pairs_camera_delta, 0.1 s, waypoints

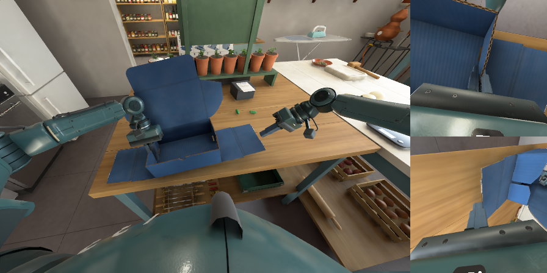R 233 -11 550, -63 48 61, -76 -21 -62, 0. L -197 82 544, 21 88 42, -97 23 0, 3. Base. Head 6 46. Camera 471, 0 -70 -72

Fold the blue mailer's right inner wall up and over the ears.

R: position x=-11 y=+18 z=+20 rotation rx=+0.0 ry=-0.6 rz=+0.2 | L: position x=+0 y=+3 z=+1 rotation rx=-0.3 ry=+1.6 rz=-1.5 grip=-2 | base forward=+0 left=+0 turn_left=+0.0 | head pan=+0.3 tilt=-0.1
